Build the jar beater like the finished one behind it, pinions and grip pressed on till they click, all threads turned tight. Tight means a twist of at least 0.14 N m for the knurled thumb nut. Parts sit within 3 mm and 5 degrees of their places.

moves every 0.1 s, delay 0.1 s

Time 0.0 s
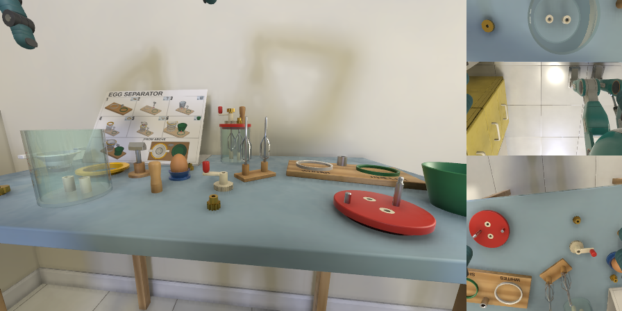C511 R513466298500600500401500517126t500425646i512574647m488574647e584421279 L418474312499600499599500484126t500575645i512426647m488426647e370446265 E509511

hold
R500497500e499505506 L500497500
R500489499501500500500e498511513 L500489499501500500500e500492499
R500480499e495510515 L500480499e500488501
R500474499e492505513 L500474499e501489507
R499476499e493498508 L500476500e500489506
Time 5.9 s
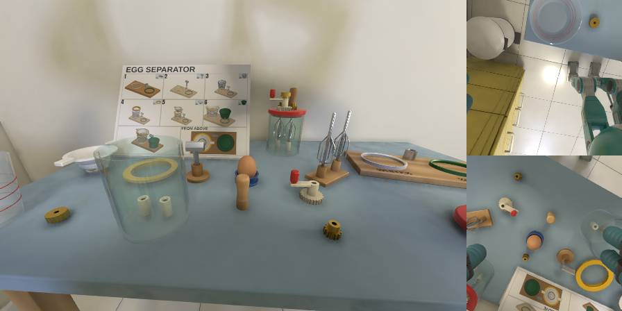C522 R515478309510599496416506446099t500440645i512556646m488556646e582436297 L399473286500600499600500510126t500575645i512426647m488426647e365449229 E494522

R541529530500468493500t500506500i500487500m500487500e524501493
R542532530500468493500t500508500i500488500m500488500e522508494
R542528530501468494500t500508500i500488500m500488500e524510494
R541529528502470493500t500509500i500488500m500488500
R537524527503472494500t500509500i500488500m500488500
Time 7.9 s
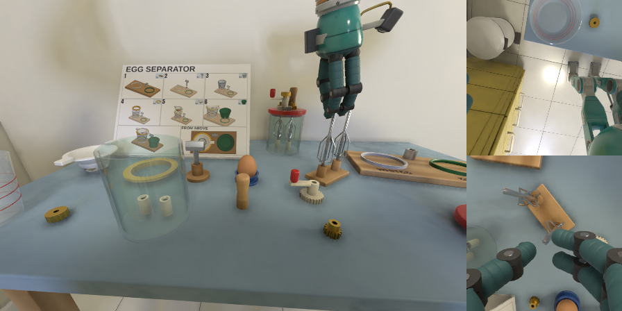C522 R550511334525596515492517402012t500485645i512514646m488514646e602448292 L399473286500600499600500510126t500575645i512426647m488426647e365449229 E494522

Rt500499501i500501501m500501501
R500501500
hold
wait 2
R501500501t500504500i500495500m500495500
Rt500505500i500494500m500494500
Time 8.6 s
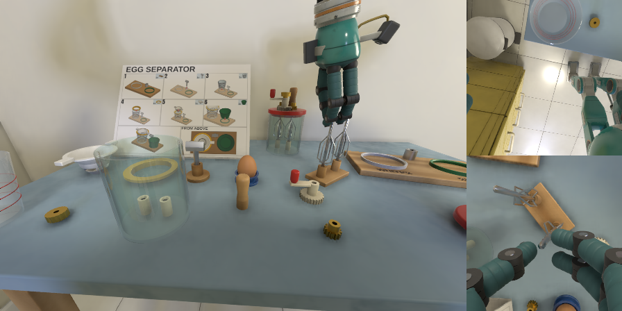C522 R550514334525596515492517402012t500485646i512514647m488514647e602449293 L399473286500600499600500510126t500575645i512426647m488426647e365449229 E494522

Rt500505500i500494500m500494500
Rt500505500i500494500m500494500
Rt500505500i500495500m500495500
Rt500501499i500498499m500498499
Rt500502499i500497498m500499499
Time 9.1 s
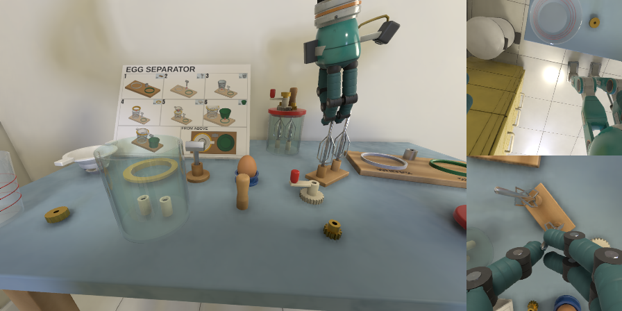C522 R550514334525596515492517402000t500491646i512508648m488506647e602449293 L399473286500600499600500510126t500575645i512426647m488426647e365449229 E494522

Rt500504499i500495498m500498499
Rt500504499
R500495500
R500491500
R500489500
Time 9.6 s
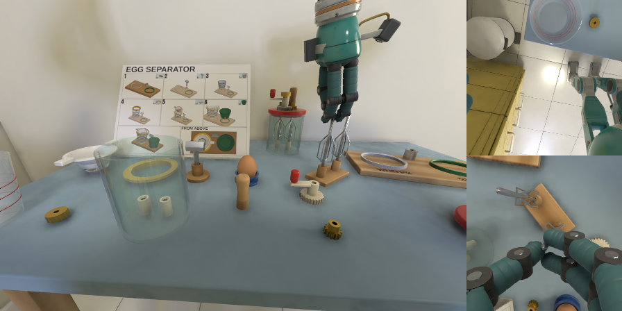C522 R550513334524596515492517402000t500492646i512507647m488504646e602449292 L399473286500600499600500510126t500575645i512426647m488426647e365449229 E494522

R500490500
R500493500
hold
hold
hold
R499490500
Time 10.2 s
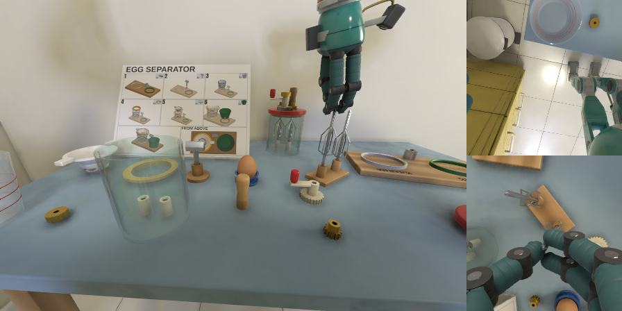C522 R550509334525596515492517402000t500492646i512507647m488504646e602447292 L399473286500600499600500510126t500575645i512426647m488426647e365449229 E494522

R496479498
R483470493501497500500
R468467488500495499500
R458468485500493499500
R453472483500491500500e466482510
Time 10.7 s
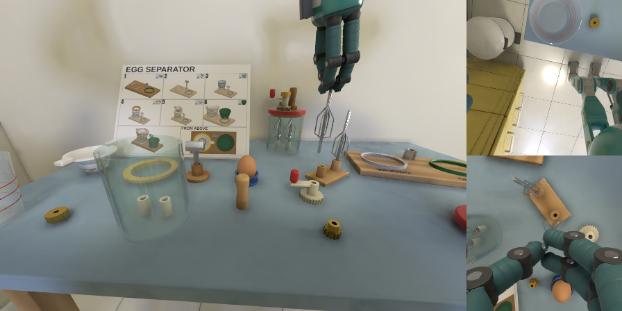C522 R543498332524596516496518402000t500492646i512507647m488504646e597442293 L399473286500600499600501510126t500575645i512426647m488426647e365449229 E494522

R450476482500490500500e462484510
R447478481500491500500e457486510
R445482480499491500500e455479503 Le500499499
R444484480500490500500e454477499
R444486480500490500500e451483498
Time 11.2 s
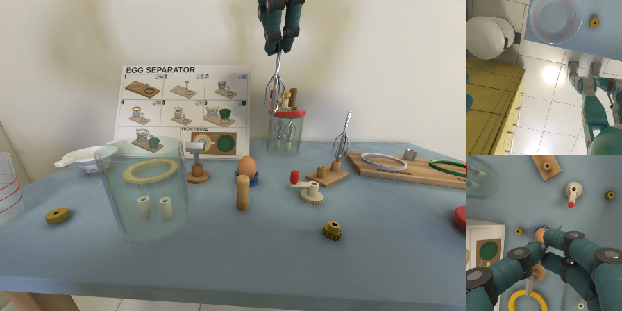C522 R514485322521596520513518402000t500492646i512507647m488504646e575433298 L399473286500600499600501510126t500575645i512426647m488426647e365449229 E494522

R444487480500489501500e452489497
R444491480500489501500e450494496
R444494480500490500500e449498494
R448497481500490500500e454498491
R453505482500491500500
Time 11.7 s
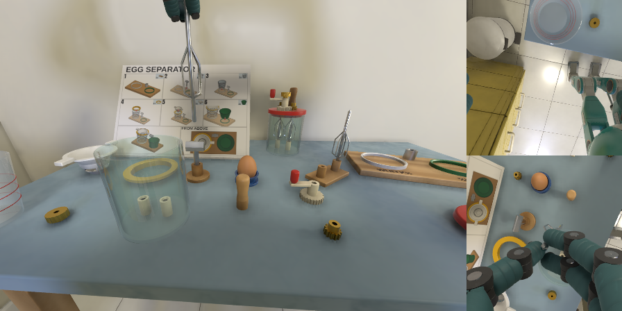C522 R484479312517596524532518407000t500492646i512507647m488504646e548427296 L399473286500600499600501510126t500575645i512426647m488426647e365449229 E494522

R462510486500493501500
R471515490500495501500
R485511495
hold
R500500500
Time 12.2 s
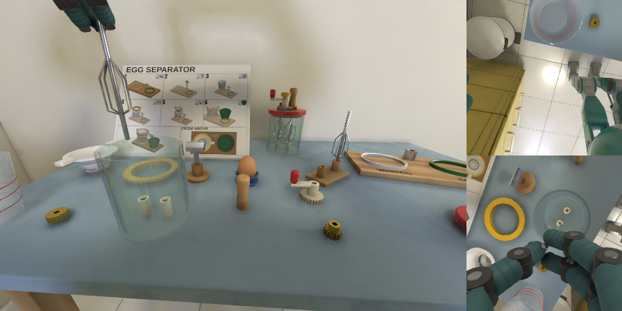C522 R465484305514596525542517411000t500492646i512507647m488504646e531430293 L399473286500600499600500510126t500575645i512426647m488426647e365449229 E494522

hold
R500502500
R500511501
R500520502
R500527501e499511505
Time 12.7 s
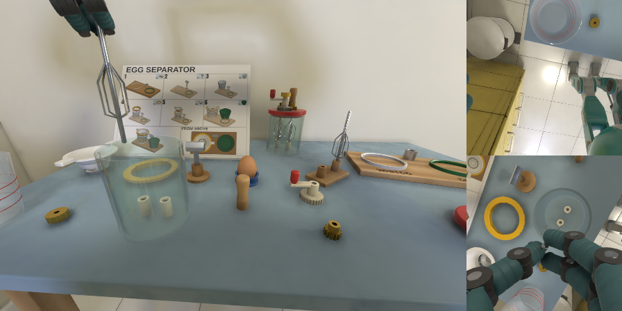C522 R465486305514596526542518411000t500492646i512507647m488504646e531431293 L399473286500600499600500510126t500575645i512426647m488426647e365449229 E494522

R500530501e499512505
R500530501e498513505
R500528500
R500522500
R501518500
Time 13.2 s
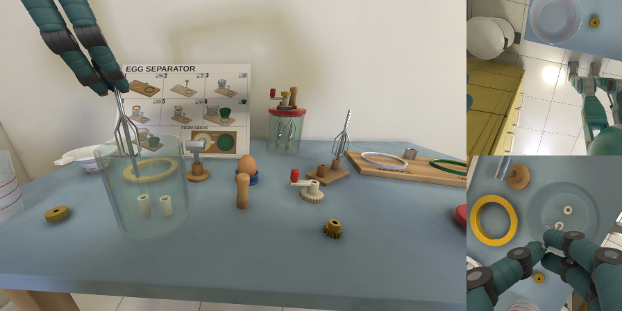C522 R465501306514596526542518411000t500492646i512507647m488504646e531438296 L399473286500600499600500510126t500575645i512426647m488426647e365448229 E494522

R500509500
R500503500
R500500500
hold
hold
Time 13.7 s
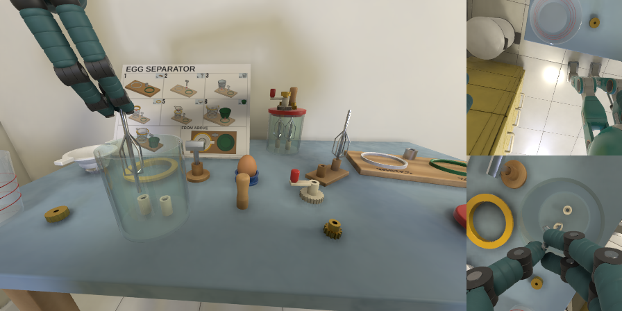C522 R465506306514596526542518411000t500492646i512507647m488504646e531440297 L399473286500600499600500510126t500575645i512426647m488426647e365448229 E494522

R500501500
R501502499
R502503499
R502503499
R502502499
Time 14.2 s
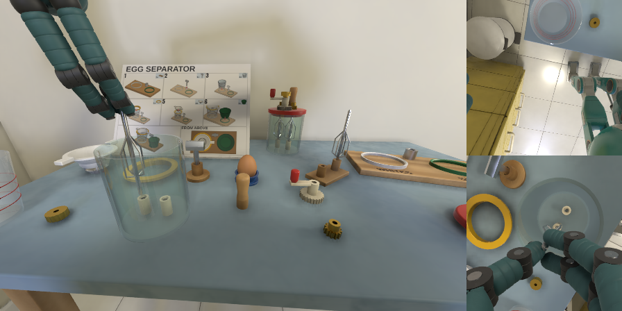C522 R465506306514596526542518411000t500492646i512507647m488504646e531441297 L399473286500600499600500510126t500575645i512426647m488426647e365448229 E494522

R502501499
R501501499
R500502500
hold
hold
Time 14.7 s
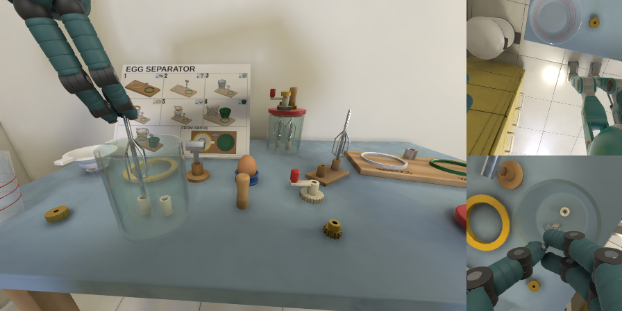C522 R466507305514596526542518411000t500492646i512507647m488504646e531441298 L399473286500600499600500510126t500575645i512426647m488426647e365448229 E494522

hold
R500502500
R499505500
R497506502
R496506503
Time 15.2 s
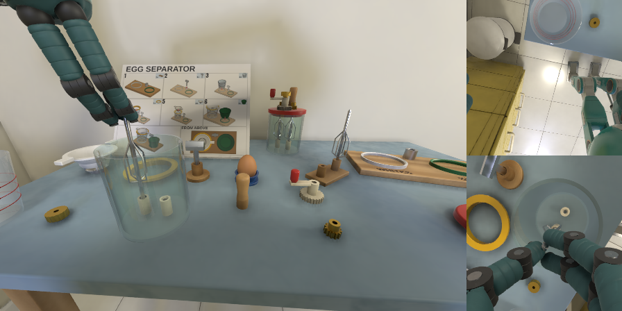C522 R466509305514596526542518411000t500492646i512507647m488504646e531442298 L399473286500600499600500510126t500575645i512426647m488426647e365448229 E494522

R497507502
R498509501
R499510501
R500509500
R500505500
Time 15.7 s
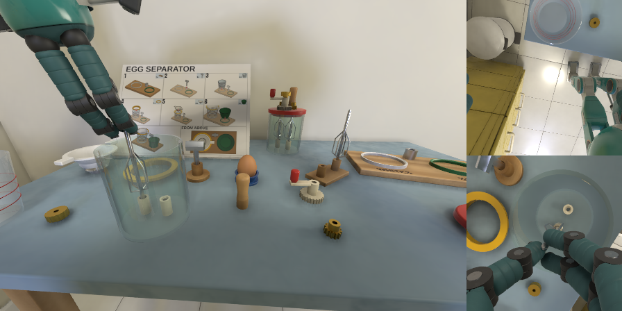C522 R465513307514596525542518411000t500492646i512507647m488504646e529445298 L399473286500600499600500510126t500575645i512426647m488426647e365448229 E494522

R500502500
hold
hold
Rt500502499i500496498
Rt500501500i500499500
Rt500499500i500501500m500501500
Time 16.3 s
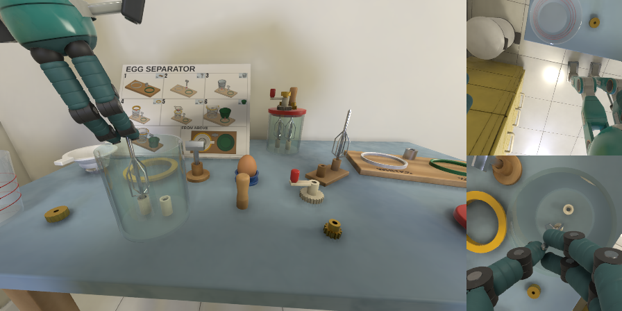C522 R465514307514596526542518411000t500492646i512507647m488504646e529446298 L399473286500600499600500510126t500575645i512426647m488426647e365448229 E494522

R500498500t500498500i500502500m500503500
R500490500t500496500i500503500m500504500e502492498
R501480500t500500499i500500499m500501500e503487497
R505476502500501500500t500495500i500505500m500507501e506486498
R511479504500502500500t500490500i500511500m500513501e510487500
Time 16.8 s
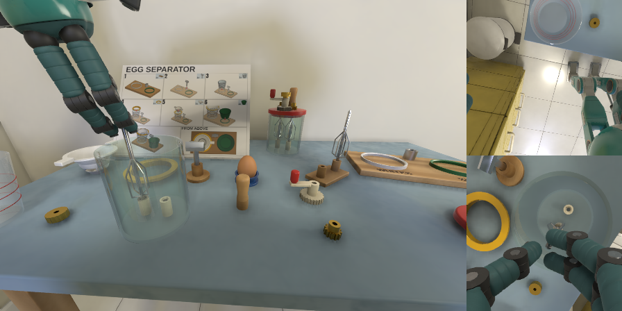C522 R465510306514596526542518411002t500489646i512510647m488507646e530443298 L399473286500600499600500510126t500575645i512426647m488426647e365449229 E494522

R525483510500505500500i500510499
R539486515500508500500m500508500
R548491518500510500500
R552494520500511500500i500501500e547495507
R552496521500511499500e545496504
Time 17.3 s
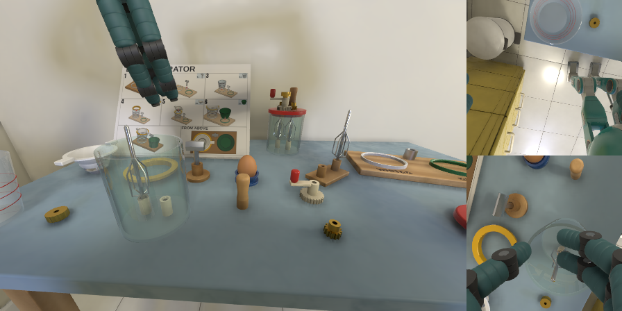C522 R481501312516596524532518407023t500479646i512519646m488519647e545438300 L399473286500600499600500510126t500575645i512426647m488426647e365448229 E494522

R552498521500511499500e546496501
R553500520500511499500
R553498520500511500500
R553499520500511500500
R552501520500511499500e540502492
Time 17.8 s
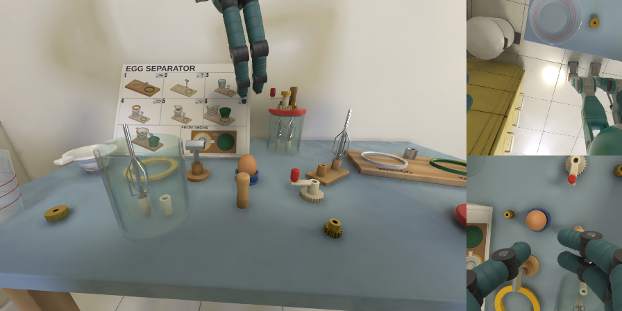C522 R510500323521596520512518402023t500479646i512520646m488520647e571436300 L399472286500600499600500510126t500575645i512426647m488426647e365448229 E494522

R552501521500511499500e538501490
R552501521500511500500e537502488
R553503520500511500500e535505488
R552501520500511500500e531504487
R550502520500511499500e527505488
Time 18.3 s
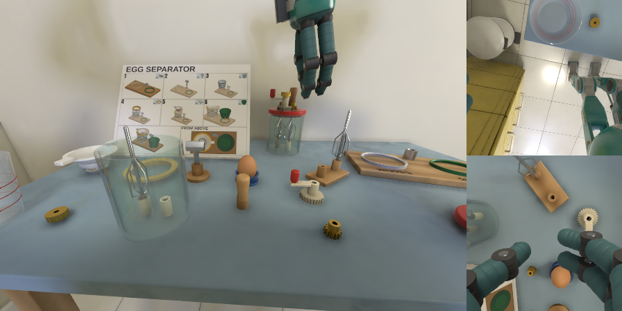C522 R539501333525596515491518402023t500479646i512520646m488520647e592439294 L399473286500600499600500510126t500575645i512426647m488426647e365449229 E494522

R547502519500510499500e523504488
R538501515500507500500
R527502510500505500500
R513500505501503499500
R504500502
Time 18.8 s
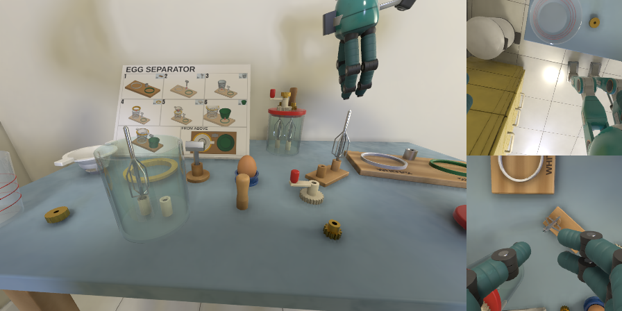C522 R562502342527596510476517405023t500479646i512520646m488520647e603441289 L399473286500600499600500510126t500575645i512426647m488426647e365449229 E494522

hold
hold
R499509500500500501500t500505500i500496500m500496500
R499518500499500501500m500495500
R500521500i500495500
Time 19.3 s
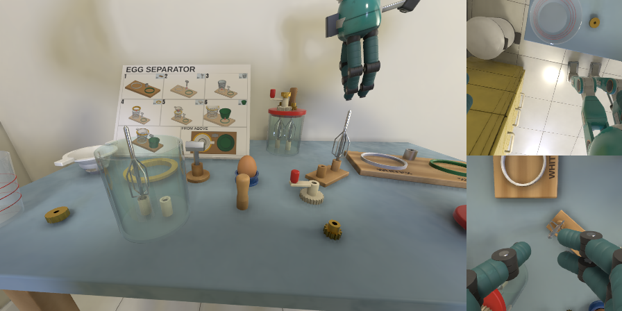C522 R563503342527596511475518405022t500480646i512519646m488519647e604442289 L399473286500600499600500510126t500575645i512426647m488426647e365449229 E494522

R500519500t500503499i500498500m500498499
R500517500t500507497i500495498m500495498
R500515500t500501500i500499500m500499500
R500509500
hold
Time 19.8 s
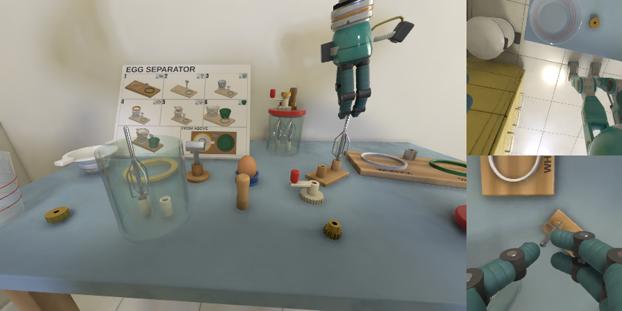C522 R563513342527596510475517405008t500488644i512513645m488513646e604446290 L399473286500600499600500510126t500575645i512426647m488426647e365449229 E494522

hold
R500500500t500499500
Rt500504500i500496500m500496500
Rt500505500m500495500
Rt500505500i500495500m500495500
Rt500505500i500495500m500495500
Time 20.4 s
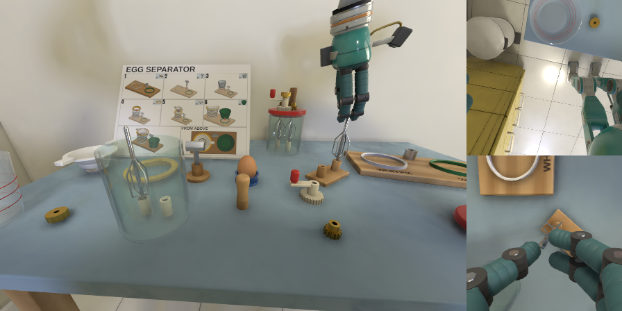C522 R563514342527596510475517405005t500489645i512511646m488511647e604446290 L399473286500600499600500510126t500575645i512426647m488426647e365449229 E494522

Rt500505500i500495500m500495500
Ri500495500m500495500
Rt500502499i500498499m500499499
hold
R500499500
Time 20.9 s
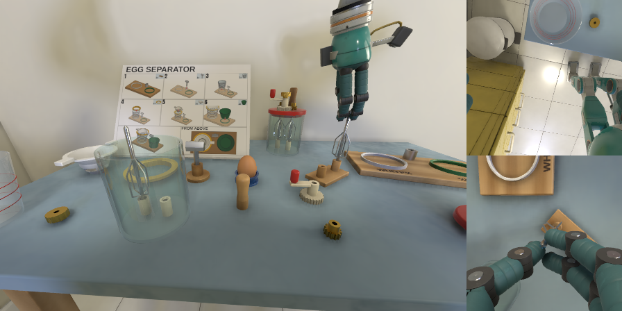C522 R563514342527596510475517405000t500492646i512509647m488505646e604446290 L399473286500600499600500510126t500575645i512426647m488426647e365449229 E494522

R500495500t500503499i500496499m500499500
R500491500
R500489500
R500490500
R500494500
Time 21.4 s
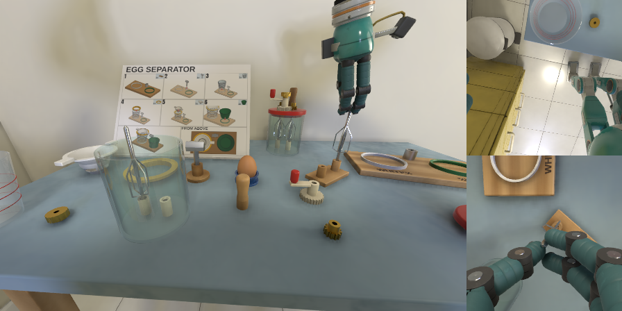C522 R563510342527596510475517405000t500493646i512509647m488505646e604445290 L399473286500600499600500510126t500575645i512426647m488426647e365449229 E494522

hold
hold
R500490500
R497481499500499500500e499489498
R486474494500496500500
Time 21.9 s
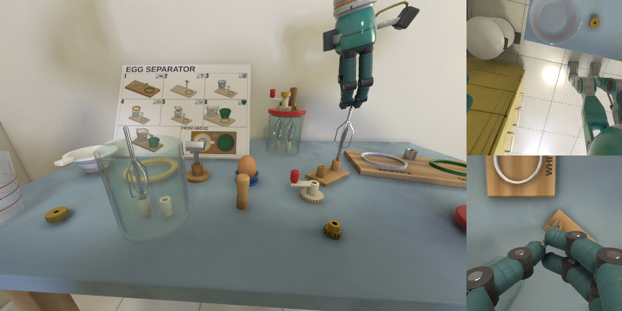C522 R562507342527596510475517405000t500493646i512509647m488505646e604444289 L399473286500600499600500510126t500575645i512426647m488426647e365449229 E494522

R473471487500493500500
R463472483500490500500
R458475481500488500500
R455479479500486500500e475485507
R453482478500486500500e473485507
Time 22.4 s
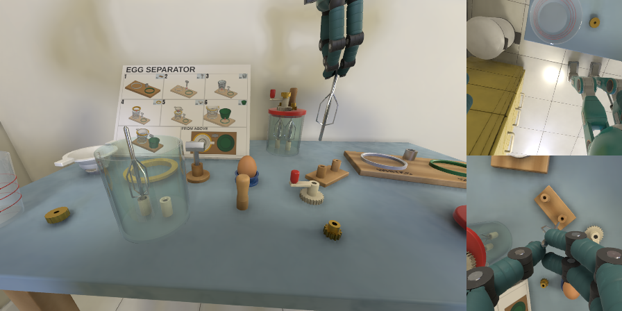C522 R545492335525596515491518402000t500493646i512509647m488505646e598437291 L399473286500600499600501510126t500575645i512426647m488426647e365449229 E494522

R451484477500486500500e469487508
R450485477500486500500e467489508
R450489477499485500500e466492508
R450488477500485500500e464491506
R450490477500486500500e462491504
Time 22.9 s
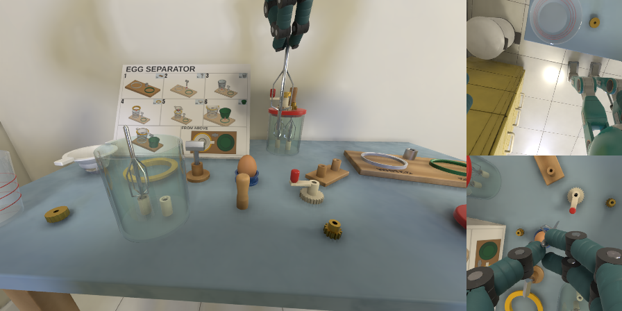C522 R518484323520596521519518403000t500493646i512509647m488505646e581430295 L399473286500600499600501510126t500575645i512426647m488426647e365449229 E494522

R449492477499485500500e459491502
R449493478499485500500
R450494477500485501500
R454498479500486501500
R458500481500487501500
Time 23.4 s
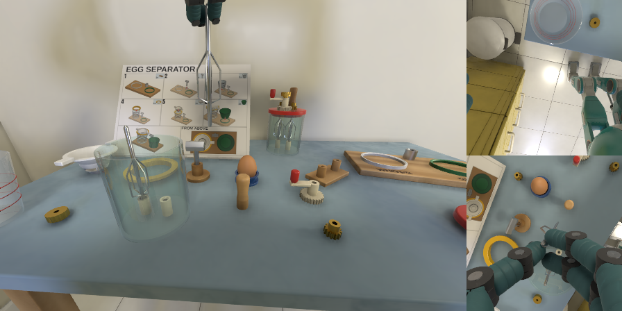C522 R490480311514596526545517412000t500493646i512509647m488505646e558426296 L399473286500600499600501510126t500575645i512426647m488426647e365449229 E494522

R465505484500489500500e470500496
R473508488500493500500e478500496
R485506493500497500500
hold
R500500500500500501500
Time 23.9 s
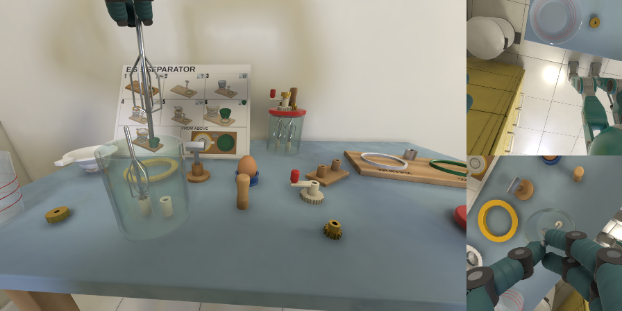C522 R475483304511596527557517419000t500493646i512509647m488505646e544427295 L399473286500600499600500510126t500575645i512426647m488426647e365449229 E494522

hold
R500502500
R499511501500500499500
R498521501499500497500
R498529501499500497500
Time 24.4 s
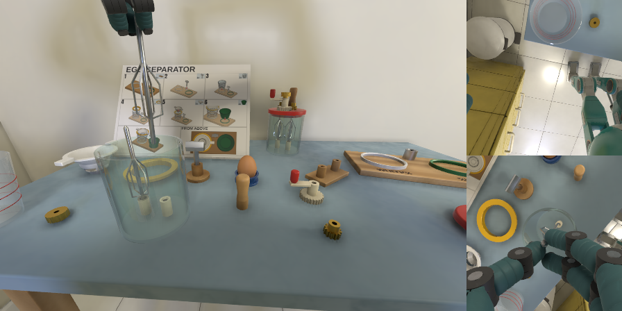C522 R475486305511596527557516419000t500493646i512509647m488505646e543428295 L399473286500600499600500510126t500575645i512426647m488426647e365449229 E494522

R498532501499500498500
R499531500
R500529500e497511504
R500524500
R500518499
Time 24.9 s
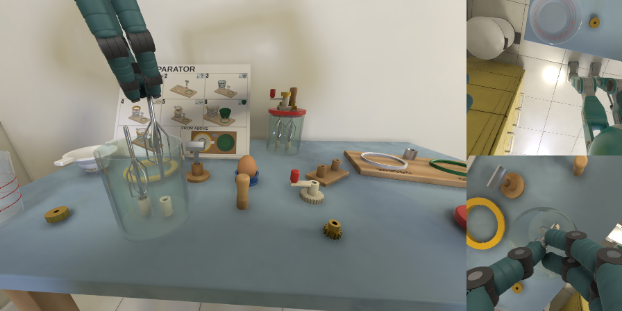C522 R474502305514596526557514419000t500493646i512509647m488505646e540436298 L399473286500600499600500510126t500575645i512426647m488426647e365448229 E494522

R500510500
R500504500
hold
hold
R500500500
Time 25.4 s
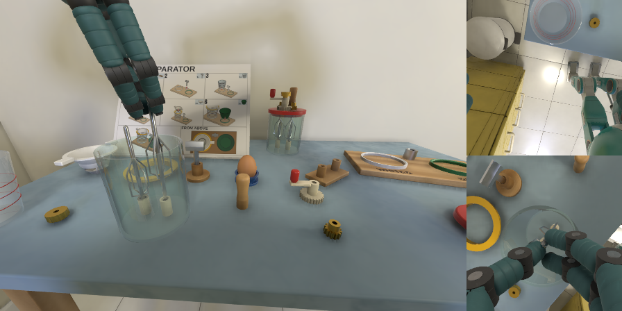C522 R474506305513596526557514419000t500493646i512509647m488505646e539438299 L399473286500600499600500510126t500575645i512426647m488426647e365448229 E494522

R500501500
R500502500
R499502499
R499502499
hold
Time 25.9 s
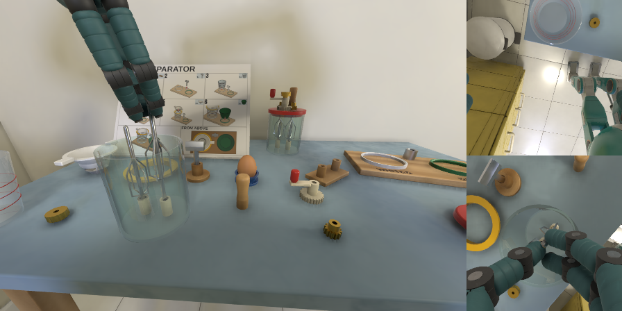C522 R474507304513596526557514419000t500493646i512509647m488505646e539438299 L399473286500600499600500510126t500575645i512426647m488426647e365449229 E494522

R500501500
R500502500
hold
hold
hold
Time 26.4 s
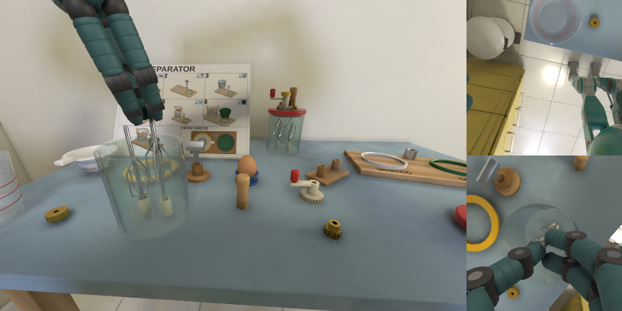C522 R474508304513596526557514419000t500493646i512509647m488505646e539439299 L399473286500600499600500510126t500575645i512426647m488426647e365449229 E494522

R500498500
hold
hold
R500499501
hold
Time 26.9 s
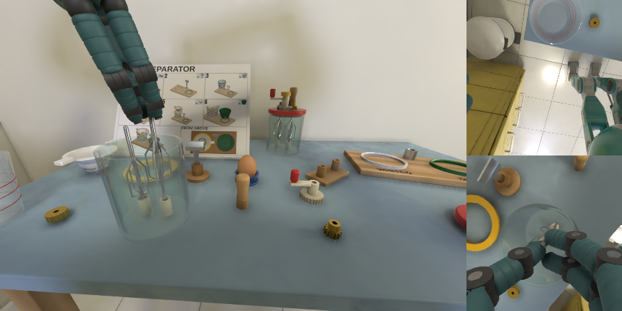C522 R474507304513596526557514419000t500493646i512509647m488505646e539439299 L399473286500600499600500510126t500575645i512426647m488426647e365449229 E494522

R500500501
hold
R501500501
R501501501
R500502500
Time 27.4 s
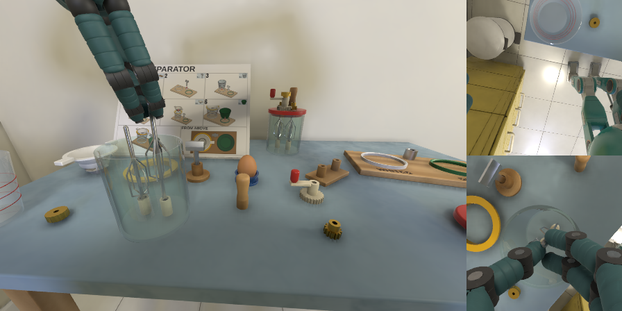C522 R474507305513596526557514419000t500493646i512509647m488505646e539439299 L399473286500600499600500510126t500575645i512426647m488426647e365449229 E494522

hold
hold
hold
R500503500
R499506500
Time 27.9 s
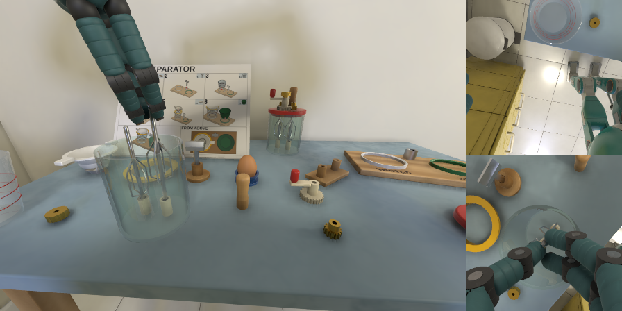C522 R474508305513596526557514419000t500493646i512509647m488505646e539439299 L399473286500600499600500510126t500575645i512426647m488426647e365449229 E494522

R498509500
R497510500
R498512500
R499512500
R500507500
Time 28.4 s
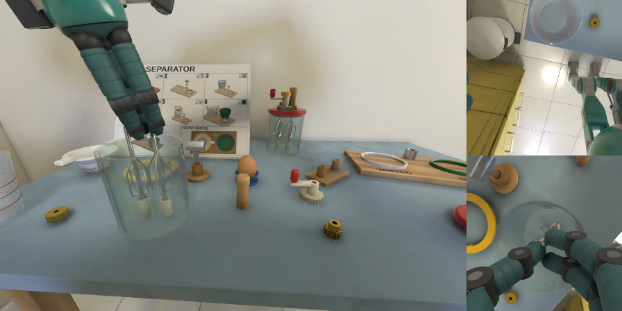C522 R473513305513596526557514419000t500493646i512509647m488505646e538442300 L399473286500600499600500510126t500575645i512426647m488426647e365449229 E494522

hold
hold
Rt500501499i500497498
Rt500501500i500499500
Rt500499500i500501500m500501500
R500498500t500498500i500502500m500503500
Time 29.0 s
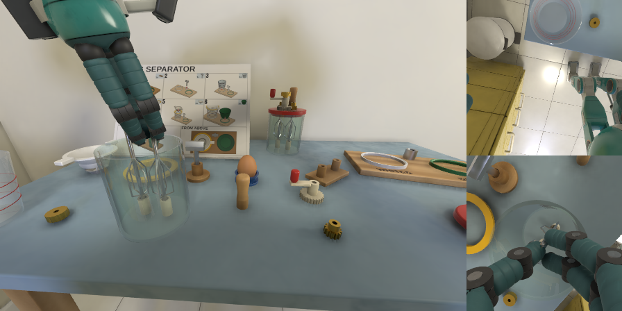C522 R473514305513596526557514419000t500492646i512509647m488505646e538443300 L399473286500600499600500510126t500575645i512426647m488426647e365449229 E494522

R500489500t500496500i500504500m500504500
R501480500t500500499i500500499m500501500
R505480500500504500500t500496500i500504500m500505501
R511486499499509500500t500488500i500511500m500513501e507489498
R524493499499520500500t500480500i500519500m500521501e517491501
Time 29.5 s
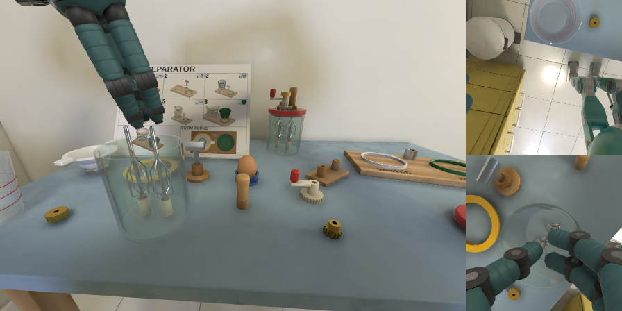C522 R474508305514596525555514418003t500489645i512512647m488508646e539440300 L399473286500600499600500510126t500575645i512426647m488426647e365449229 E494522

R537497498498530501500t500475500i500524500m500526500e528494504
R548501498497539502500t500474500i500526500m500528500e538498506
R554502498498544503500t500473499i500527499m500528499e548496504
R558505497498547503500t500473499i500528499m500528499e554497501
R559505496498548503500t500473499i500528499m500528499
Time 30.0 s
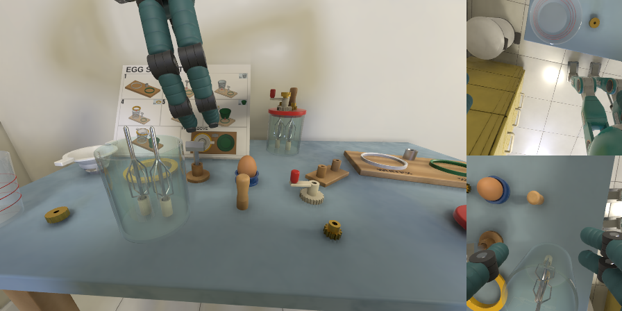C522 R495506303521597512500512401072t500455646i512544647m488543647e556436301 L399473286500600499600500510126t500575645i512426647m488426647e365449229 E494522

R557505496499547504500t500482500i500521499m500519500
R558507497500547504500t500490501m500513500
R559506497501547503500t500494500e566499477
R559506496501547503500m500502500e565500470
R558507496502547503500e563504464
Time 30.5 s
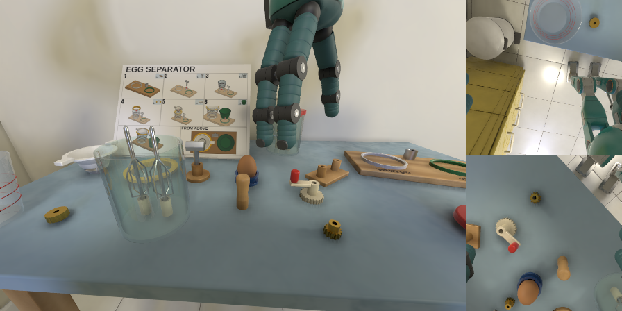C522 R527510300515599493422508438126t500427646i512574646m488574647e591437294 L399473286500600499600500510126t500575645i512426647m488426647e365448229 E494522

R558509496502547502500e560506458
R558508496503547501500e556507452
R558509496504546501500e550509447
R558510496504545501500
R557511496504546500500
